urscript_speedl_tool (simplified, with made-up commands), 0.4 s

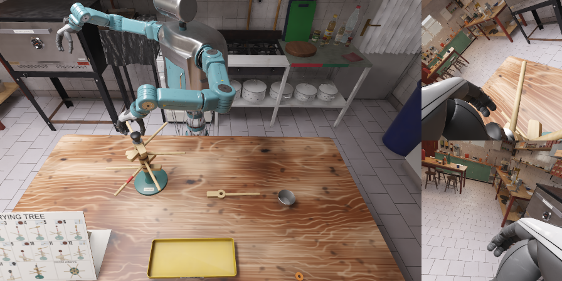R -794 536 1189, -18 90 -40, -91 0 41, 56, tips 15 11 124, 21 82 125, 4 83 125. L -312 636 650, -1 100 0, 98 1 -18, 52, tips 16 -14 125, 21 -81 125, 4 -81 125. Base. Camera 979, 0 73 69, 100 0 0

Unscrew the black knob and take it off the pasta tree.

right: speedl(in_tool([0.000, 0.000, 0.000, 0.00, 0.00, 0.00]), a=5)
right: rq_move(106)
right: set_thumb([0.000, 0.000, 0.000])
right: set_index([0.000, 0.000, 0.000])
right: set_middle([0.000, 0.000, 0.000])
left: speedl(in_tool([-0.031, 0.021, 0.002, -0.01, 0.01, 0.03]), a=5)
left: rq_move(113)
left: set_thumb([0.000, 0.000, 0.000])
left: set_index([0.000, 0.000, 0.000])
left: set_middle([0.000, 0.000, 0.000])
set_base([0.000, 0.000, 0.000])
